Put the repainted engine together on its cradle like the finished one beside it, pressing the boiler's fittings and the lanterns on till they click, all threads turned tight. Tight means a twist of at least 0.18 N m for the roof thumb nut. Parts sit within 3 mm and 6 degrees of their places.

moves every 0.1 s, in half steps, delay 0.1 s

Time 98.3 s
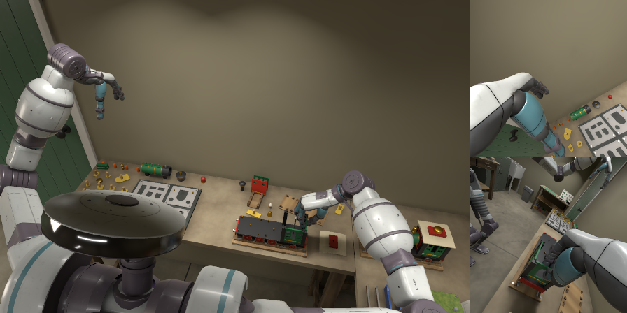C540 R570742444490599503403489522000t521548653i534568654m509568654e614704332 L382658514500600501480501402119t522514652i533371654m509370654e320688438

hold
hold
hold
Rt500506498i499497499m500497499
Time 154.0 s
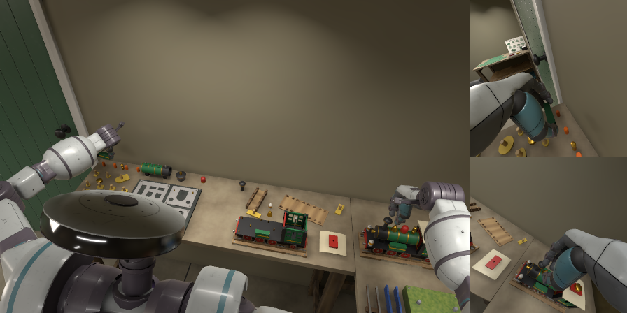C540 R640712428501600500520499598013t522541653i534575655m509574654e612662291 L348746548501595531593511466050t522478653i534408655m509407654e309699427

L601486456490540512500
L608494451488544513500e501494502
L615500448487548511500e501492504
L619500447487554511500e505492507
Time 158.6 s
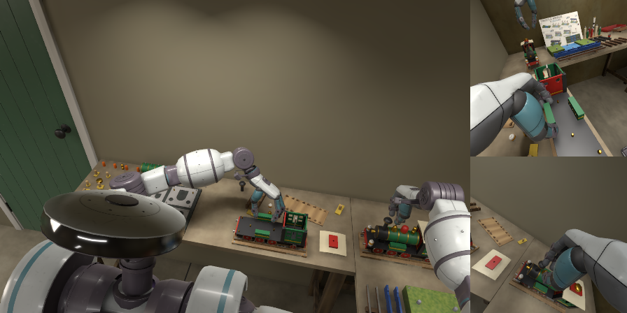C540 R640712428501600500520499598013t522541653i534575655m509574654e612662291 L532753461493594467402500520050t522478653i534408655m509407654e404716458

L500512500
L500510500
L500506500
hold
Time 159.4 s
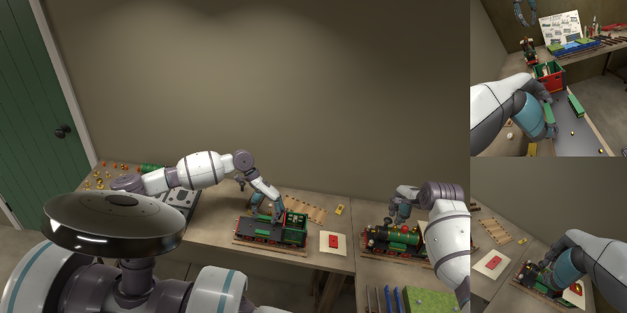C540 R640712428501600500520499598013t522541653i534575655m509574654e612662291 L532756461493594467402500520051t521478653i534407655m509407655e404717458

hold
Li500499500
Lt501500500i500499500m500499500
Lt500502500i500497500m500497500
Lt500505500i500495500m500495500
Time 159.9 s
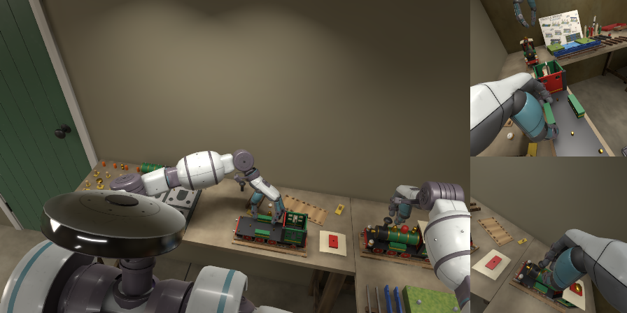C540 R640712428501600500520499598013t522541653i534575655m509574654e612662291 L532756461493594467402500520055t522480653i534405655m509405654e404717458

Lt500504500i500496500
Lt500501500m500499500
L500496500t500497500i499503499m500502500
L500478500t500496500i499502500m500501500
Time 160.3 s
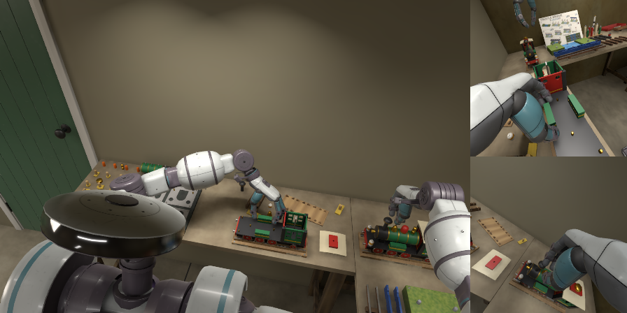C540 R640712428501600500520499598013t522541653i534575655m509574654e612662291 L532756461493594467402500520062t521483653i534401655m509401654e404717458

L493458505503498501500t500491499i499505499m500503499
L462450523508490503500t500499500i500501500m500501500e456462514
L426458543513480506500t500495500i500503500m500504500e418458516
L397472560518472508500t500503500i500499500m500501500e388460510
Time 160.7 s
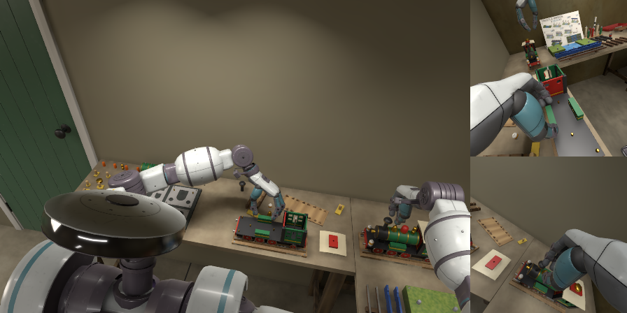C540 R641713428501600500520499598013t522541653i534575655m509574654e612662291 L527748464493595470401498516053t521478653i533405654m509403654e396711460

L386486566520466507500e379466503
L385494569524462508500t500503500m500499500e375466496
L384498567526458507500e378468488
L386496566528456507500e382470481
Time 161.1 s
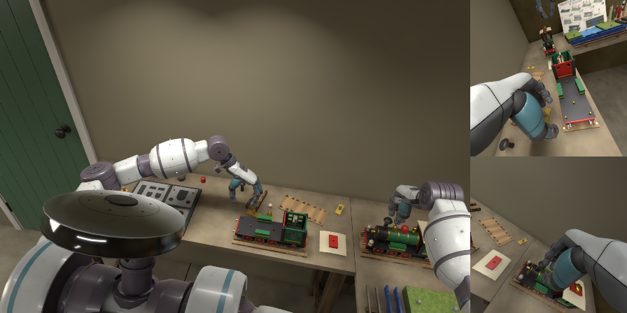C540 R640712428501600500520499598013t522541653i534575655m509574654e612662291 L504745478494598483401492490055t521479653i533405654m509404654e370704459

L386498566527454505500e385476473
L386502566529452502500e392484468
L384500567530450499500e396490462
L384502567531450497500e401498458
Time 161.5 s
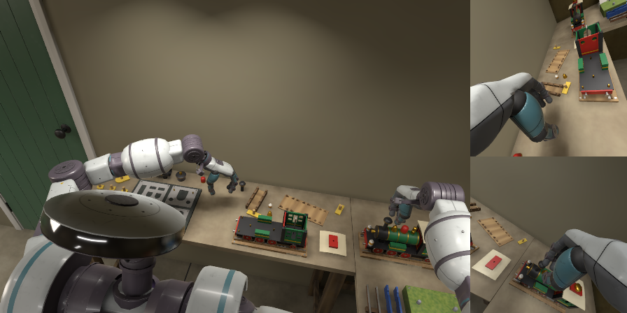C540 R640712428501600501520499598013t522541653i534575655m509574654e612662291 L481745493495600501410496456055t521480653i533405654m509404654e348700453

L386500566530450495500e408504455
L386504566529450493500e416512453
L386502566531452491500e423516450
L384504567530454489500e429520448
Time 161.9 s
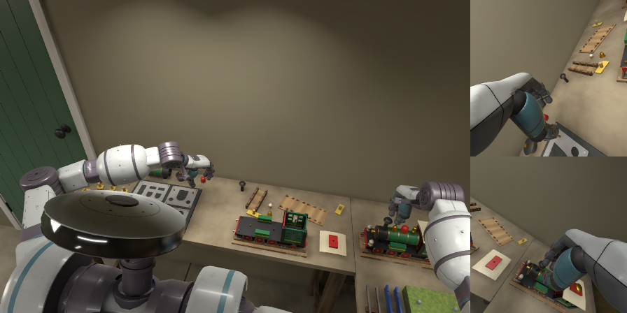C540 R640712428501600501520499598013t522541653i534575655m509574654e612662291 L458745507496598520431512428055t521480653i533404654m509404654e330702443

L384504567527454488500e438524449
L385504569527456488500e442524449
L388510570525460486500e447520451
L389518568523466487500
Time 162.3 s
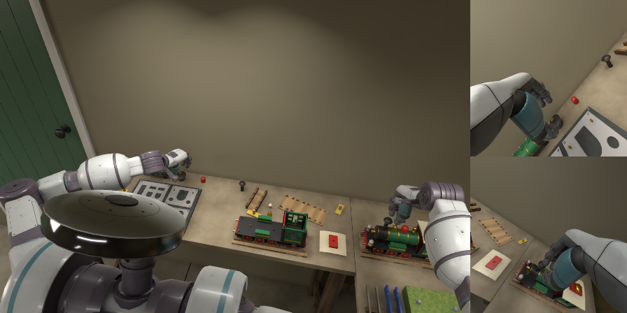C540 R640712428501600501520499598013t522541653i534575655m509574654e612662291 L434745521496593537459533415055t521480653i533404654m509404654e317706433

L398526564520470486500
L423536546515478490500
L453540528511486494500
L480530514506492498500
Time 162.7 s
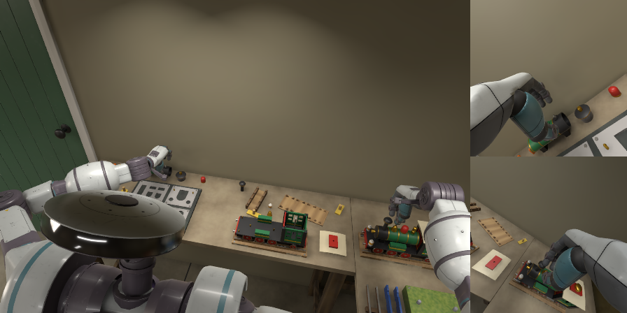C540 R640712428501600501520499598013t522541653i534575655m509574654e612662291 L416749533497588548478546414055t521480653i533404654m509404654e311711425

L492518507
L499506503502498499500
hold
L500500500
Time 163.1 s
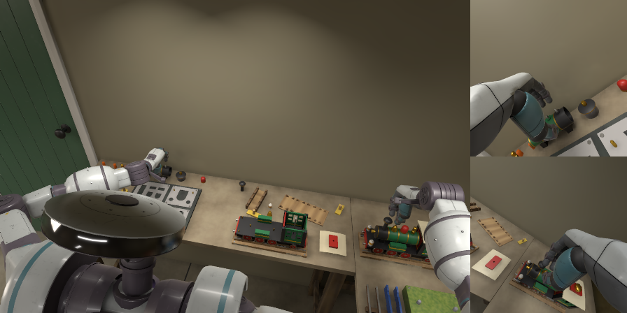C540 R640712428501600500520499598013t522541653i534575655m509574654e612662291 L414753534497587549481548414055t521480653i533404654m509404654e311713425

hold
hold
hold
L499514509e504498505
L499530515
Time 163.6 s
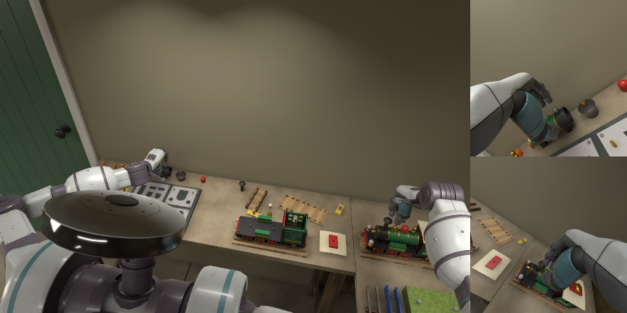C540 R640712428501600500520499598013t522541653i534575655m509574654e612662291 L414753535497587549481548414055t521480653i533404654m509404654e312712425

L498542522
L498548524498498501500
L498542524
L498534518
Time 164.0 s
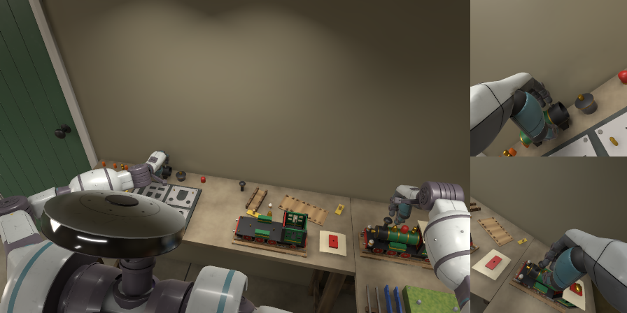C540 R640712428501600500520499598013t522541653i534575655m509574654e612662291 L413762540496587548481547414055t521480653i533404654m509404654e315716427

L498522511
L500514506
hold
hold
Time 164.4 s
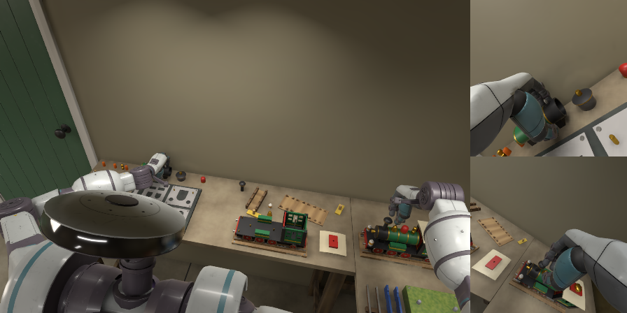C540 R640712428501600500520499598013t522541653i534575655m509574654e612662291 L413766541496587549482547414055t521480653i533404654m509404654e316718427

L498500501
Lt500496500i500503500m500503500
Lt500495500i500504500m500505500
Lt500495500i500504500
Lt500496500i500504500m500504500
Li500501500m500501500
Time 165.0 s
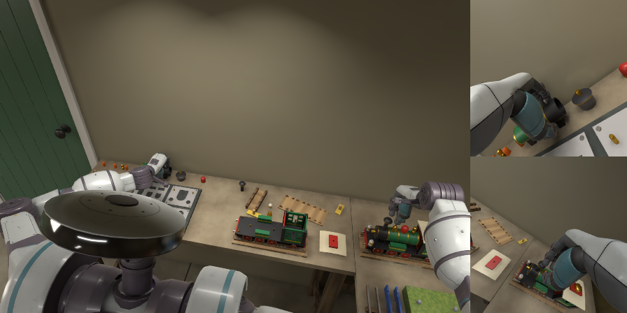C540 R640712428501600500520499598013t522541653i534575655m509574654e612662291 L413766541496587549482547414047t521476653i534408654m509408654e316718427

Lt501486497i500506499m500506498
L500500500t502476495i499511498m499511497
Lt502473493i499513497m499513496
Lt502473493i499514497m499514496
Lt502473493
hold
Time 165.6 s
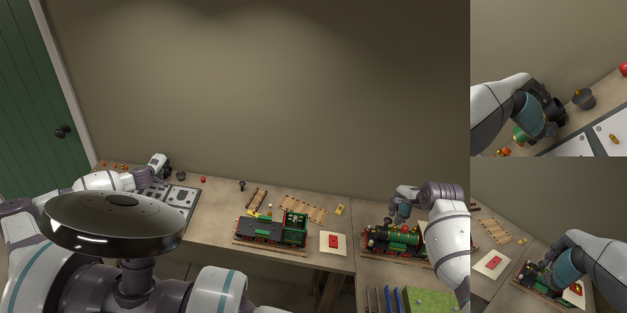C540 R640712428501600500520499598013t522541653i534575655m509574654e612662291 L413766541496587549481547414044t522474653i534409654m509409654e316718427

hold
L500478500499504503500e495480504
L501450497498510505500e489464504
L505414492493520509500e481438505
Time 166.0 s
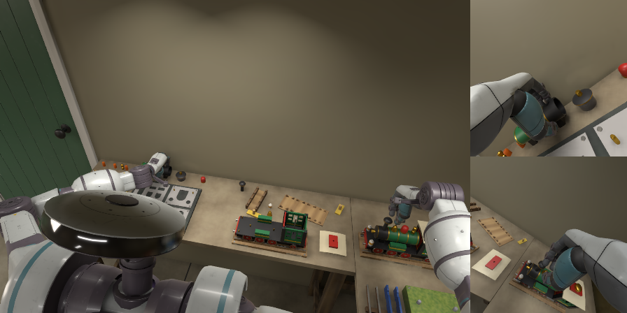C540 R640712428501600500520499598013t522541653i534575655m509574654e612662291 L413761542496587548478546414044t522474653i534409654m509409654e315714427

L512398481487534516500e477420507
L525388463482546520500e477408507
L539396440478554521500e483412506
L553418418476560522500e489422506
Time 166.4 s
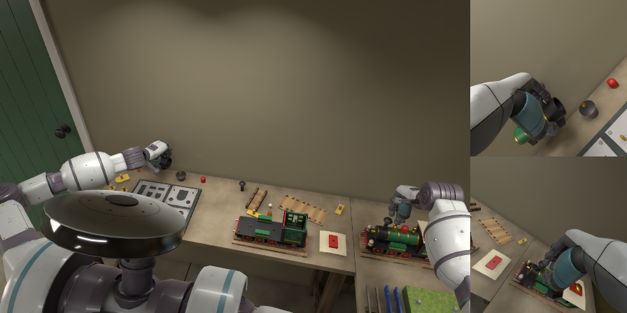C540 R640712428501600500520499598013t522541653i534575655m509574654e612662291 L418741534496592539449532420044t522474653i534409654m509409654e310698428

L560444405474566521500
L564472399473568519500
L565486401474570516500
L564496403473570512500
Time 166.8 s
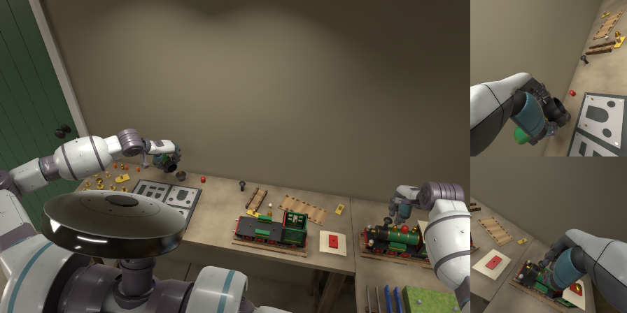C540 R640712428501600500520499598013t522541653i534575655m509574654e612662291 L430734513497597525415511449044t522474653i534409654m509409654e311688431

L563498406474570510500
L564500408473572508500e545498539
L565500411474572505500e556504545
L568498414474572504500e566512550
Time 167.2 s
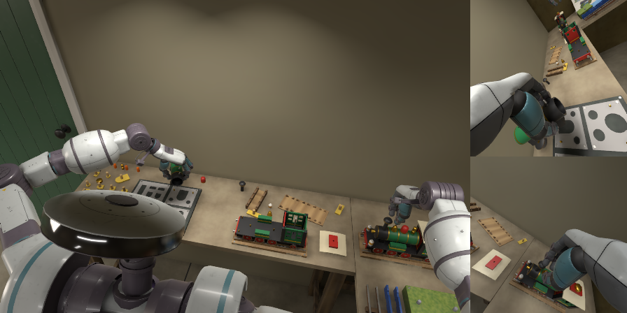C540 R640712428501600500520499598013t522541653i534575655m509574654e612662291 L443734494500600510400500495044t522474653i534409654m509409654e319688438

L571500417475570501500e578522554
L575500422475572497500e590526556
L579502425474572495500e600532556
L586502429476572492500e615534557
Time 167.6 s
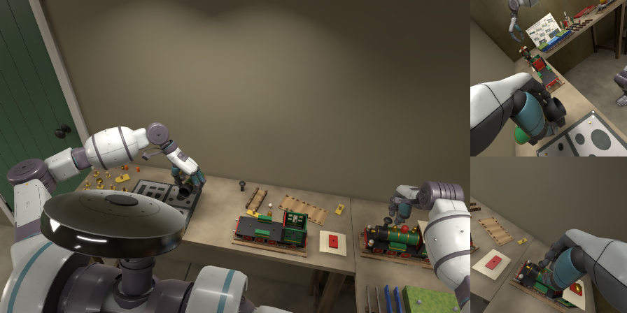C540 R640712428501600500520500598013t522541653i534575655m509574654e612662291 L457734478501600493410504544044t522474653i534409654m509409654e336693448

L593502435477570490500e630534556
L600502441476570488500e643538551
L606502447477570485500e657540543
L616502456478568481500e674538535
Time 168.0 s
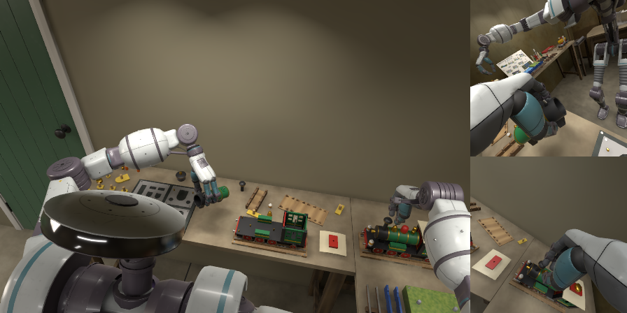C540 R640712428501600500520500598013t522541653i534575655m509574654e612662291 L477734465503597476443521579044t522474653i534409654m509409654e364700459

L625504464479568478500e688532523
L630508470481564477500e696528510
L631512474482560475500e696504499
L626526476485554476500e685492486
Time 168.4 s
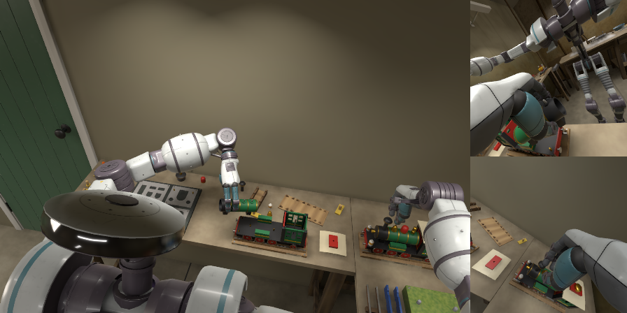C540 R640712428501600500520500598013t522541653i534575655m509574654e612662291 L502735458504592461488540591044t522474653i534409654m509409654e402705461

L611538477487546477500e668496475
L575548484492532484500
L540548492496520491500
L513534500500510494500
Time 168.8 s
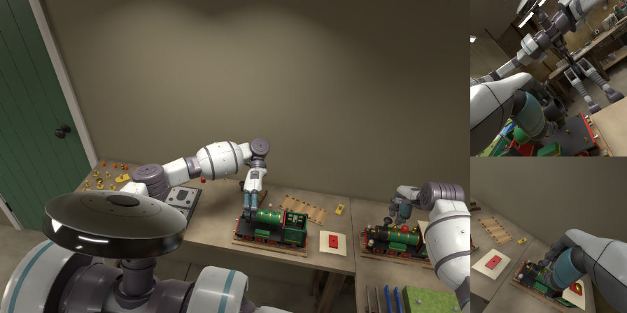C540 R641713428501600500520500598013t522541653i534575655m509574654e612662291 L519743455504588452516547587044t522474653i534409654m509409654e428706456

L504518500
hold
L502502499
hold
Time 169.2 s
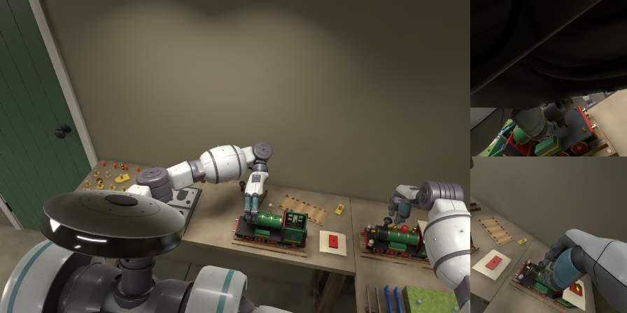C540 R640712428501600500520499598013t522541653i534575655m509574654e612662291 L520746455505588452518546587044t522474653i534409654m509409654e429708455

hold
hold
hold
L500500500501500497500
L499502498502500493500
